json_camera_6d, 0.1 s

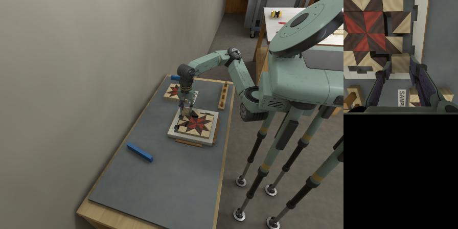R 87 -34 1072, 6 73 68, -94 -17 28, 41. Base. Camera 1647, -7 -73 -68
{"arm": {"position": [0.087, -0.034, 1.072], "rotation": [-0.322, 0.656, -0.683, -0.945, -0.174, 0.278], "gripper": 0.041}, "base": [0.000, 0.000, 0.000]}

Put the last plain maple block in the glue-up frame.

{"arm": {"position": [0.085, -0.029, 1.067], "rotation": [-0.322, 0.654, -0.684, -0.945, -0.175, 0.278], "gripper": 0.033}, "base": [0.000, 0.000, 0.000]}
